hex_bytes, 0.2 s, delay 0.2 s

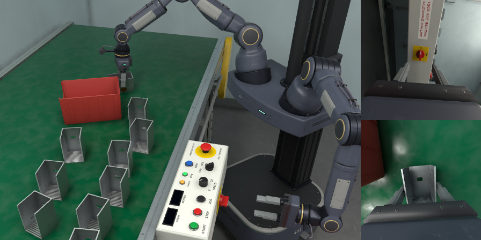R -265 863 1578, -9 100 -3, -29 0 96, 78. L 265 957 892, -97 0 23, 0 -100 -2, 60. Camera 1659, 0 57 82, 100 -1 0

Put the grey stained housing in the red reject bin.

8048027FA7FF7F37FF7998008007FF800800800745
